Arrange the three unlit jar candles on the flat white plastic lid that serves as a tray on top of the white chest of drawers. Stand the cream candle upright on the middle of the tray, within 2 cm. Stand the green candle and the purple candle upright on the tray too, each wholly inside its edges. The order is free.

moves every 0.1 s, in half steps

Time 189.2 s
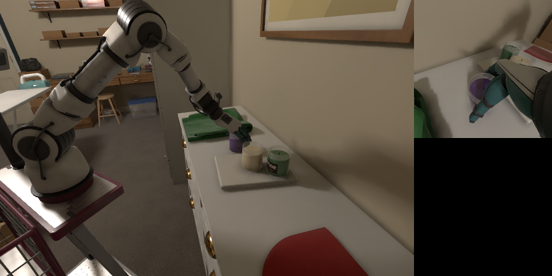C527 R528608460529591531572501430096t515488623i521606624m504606625r487607622e457495403

Rt500514502i500499501m500488500r500488500
Rt500510502m500488500r500489500
Rt501499500i500499500m500488500r500489500
Ri500494502m501500500r500497500
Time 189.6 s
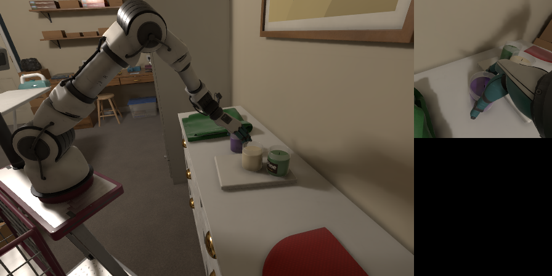C527 R528608460529591531572501430092t515494624i521606624m504595625r487594622e457495403

R498496500t499511503i499489503m500498500
Rt499526504i499484504m500496500
Rt501533502i499480503m500491499
Rt502527501i499481503m500491500
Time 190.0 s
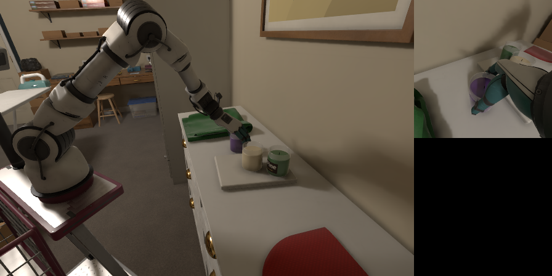C527 R528608460529591531571500430078t514504627i521599626m504593625r487593622e457495403

R498496500500498500500i499480502m500490499
Rm500489499
R496496499500500500500
hold
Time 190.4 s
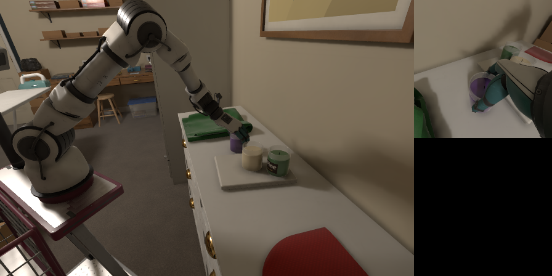C527 R528608459529591531572500431072t515506627i521593627m504592625r487593622e457495403

Ri500488502
R498496500
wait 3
R498482500
R497464497500502500500
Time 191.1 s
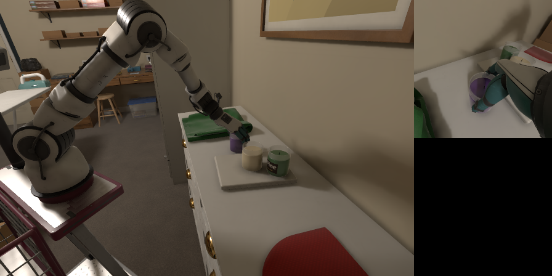C527 R528607459529591530572500430073t515505627i521595627m503592625r487593622e456495403

R494440490500512500500i499485502m501491500
R488424483500522500500
R483426471500530500500
R480442458500534500500
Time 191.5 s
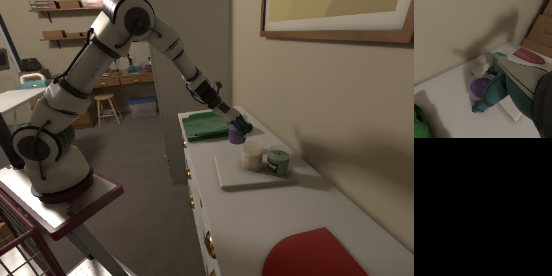C527 R526594456534591526561500421073t515505627i521595627m504592626r487593622e449487402

R478460449500534500500e482482489
R476472447500534500500
R475482442500534500500
R473488442498534500500
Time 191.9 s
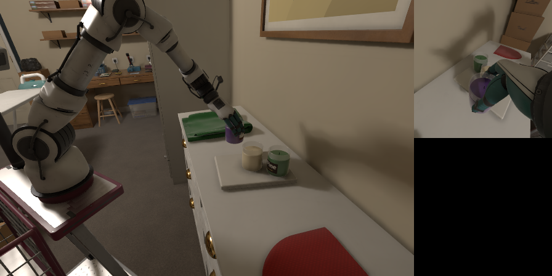C527 R522589444539590517539501408073t515505627i521595627m504592626r487593622e445483400

R474496440498536501500
R472504437500536502500
R476520440500532500500
R479532451498526500500
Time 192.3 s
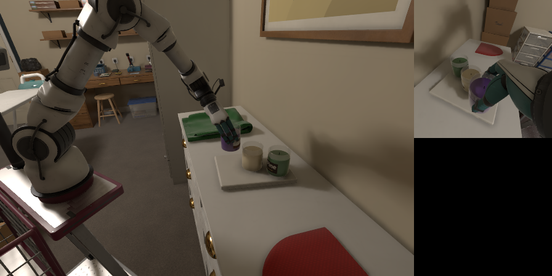C527 R517591431542590507515501401073t515505627i521595627m504592626r487593622e444482399

R485536471498518501500
R492528490500508500500
R496514499e517514498
Re509508496
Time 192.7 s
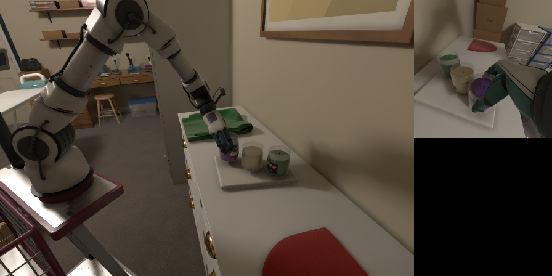C527 R516598428542591503507500400073t515505627i521595627m504592626r487593622e448485399

hold
hold
hold
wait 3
R498508500
